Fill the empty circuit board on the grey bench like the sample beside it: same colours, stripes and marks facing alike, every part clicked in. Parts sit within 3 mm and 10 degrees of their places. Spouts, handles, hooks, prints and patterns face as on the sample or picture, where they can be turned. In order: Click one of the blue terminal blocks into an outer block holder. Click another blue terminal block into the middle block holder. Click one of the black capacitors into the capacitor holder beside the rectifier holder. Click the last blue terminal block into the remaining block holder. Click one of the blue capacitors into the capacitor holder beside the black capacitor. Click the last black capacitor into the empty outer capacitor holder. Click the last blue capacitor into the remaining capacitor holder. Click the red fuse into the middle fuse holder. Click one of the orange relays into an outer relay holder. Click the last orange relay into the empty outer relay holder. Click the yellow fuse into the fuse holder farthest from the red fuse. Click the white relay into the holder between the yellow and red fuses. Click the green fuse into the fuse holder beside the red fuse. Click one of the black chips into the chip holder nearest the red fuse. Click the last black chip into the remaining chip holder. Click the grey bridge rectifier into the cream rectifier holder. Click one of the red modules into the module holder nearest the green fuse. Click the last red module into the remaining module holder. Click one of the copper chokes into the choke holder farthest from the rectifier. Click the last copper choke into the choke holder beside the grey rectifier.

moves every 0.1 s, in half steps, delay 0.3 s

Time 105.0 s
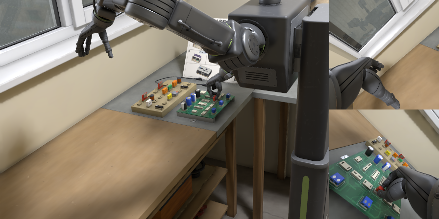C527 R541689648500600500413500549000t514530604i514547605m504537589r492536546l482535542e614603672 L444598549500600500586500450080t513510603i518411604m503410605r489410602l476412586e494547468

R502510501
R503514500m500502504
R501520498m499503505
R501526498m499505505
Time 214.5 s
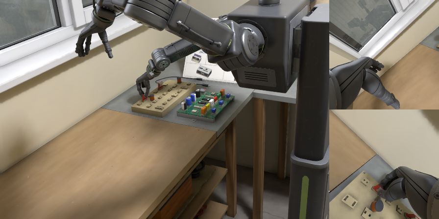C527 R464687665500600500414500550002t513531604i520546606m505546606r492534553l482533548e556617657 L444598549500600500586500450080t513510603i518411604m503410605r489410602l476412586e494547467

R587448497500552500500e556478539
R612474497500568500500r500500498l500500498e561490535
R626490498500578500500e558500528
R630496496500582500500e550488526
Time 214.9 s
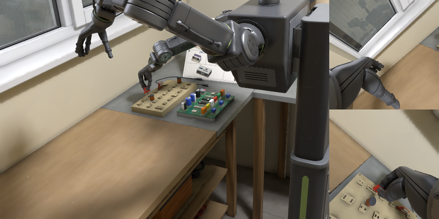C527 R469678665500600500419500559002t512531604i520546606m505546605r492534551l482534546e560613661 L444598549500600500586500450080t513510603i518411604m503410605r489410602l476412586e494547467

R629498493500582500500r500501498l500501499e532458525
R629500493498582499500e498404520
R631500494500582497500e476372513
R636500500500584497500e469366505
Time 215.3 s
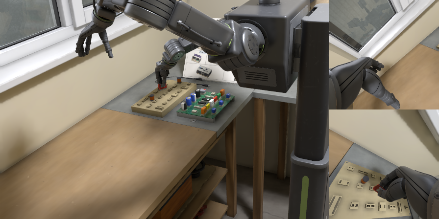C527 R488676664499600500449500586002t512531604i520546606m505546605r492534549l482534544e570612667 L444598549500600500586500450080t513510603i518411604m503410605r489410602l476412586e494547467

R639498504501586496500e472382495 Le498500503
R639498504501586496500r499501499l500501499e481402492
R637496503501586496500e489424492
R628510502501580496500e498456496
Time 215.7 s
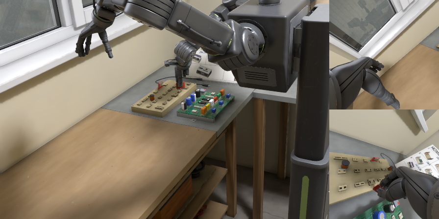C527 R508676662498600499490501599002t512531604i520546606m505546605r492534548l482535543e569596669 L444598549500600500586500450080t513510603i518411604m503410605r489410602l476412586e494547468

R612536500501570496500e502496501
R583554500500554497500
R552558499
R526546498
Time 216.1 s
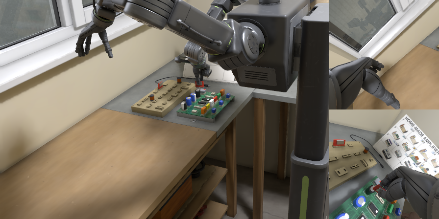C527 R528677663499600499534501594002t512531604i520546606m505546605r491535547l482536543e568583669 L444598549500600500586500450080t513510603i518411604m503410605r489410602l476412586e494547468

R511528498
Rt500511497m500494498r500501500
hold
hold
